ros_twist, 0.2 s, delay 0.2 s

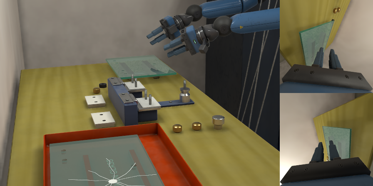R 502 -210 117, 89 1 -46, -46 -2 -89, 22. L 500 54 117, 84 -36 -42, 47 6 88, 22. Base. Camera 953 1624 454, -20 -93 -30, -98 22 -3

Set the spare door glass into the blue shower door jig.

right_twist: {linear: {x: -0.082, y: -0.004, z: -0.074}, angular: {x: -0.01, y: -0.56, z: 0.09}}
right_gripper: {position: 0.022}
left_twist: {linear: {x: -0.081, y: -0.004, z: -0.084}, angular: {x: -0.07, y: -0.59, z: 0.21}}
left_gripper: {position: 0.022}
cmd_vel: {linear: {x: 0.000, y: 0.000}, angular: {z: 0.00}}
